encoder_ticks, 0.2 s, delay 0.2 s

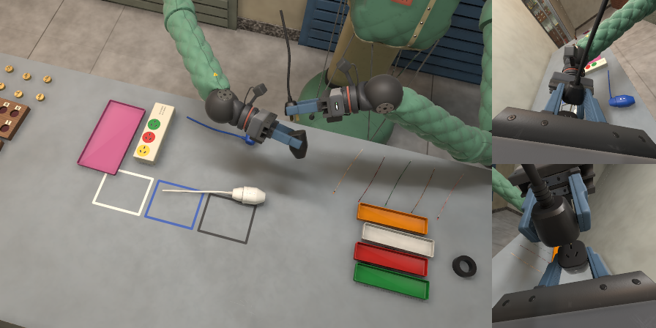R joints 67 73 -63 108 -18 44 61, 750 -320 243, 25 96 -8, 71 -13 69, 44. L joints 71 7 -57 103 -111 53 -42, 694 -347 295, 15 -93 -34, -71 14 -69, 36. Torso joints 557. Camera 1228 -395 1112, -41 -4 -91, -17 98 3
2812,2882,1336,3272,1838,2553,2739,44,2859,2124,1396,3216,786,2646,1572,36,557

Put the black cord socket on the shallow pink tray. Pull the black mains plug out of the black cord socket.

2812,2882,1336,3272,1839,2553,2739,34,2863,2121,1397,3219,783,2649,1581,27,557
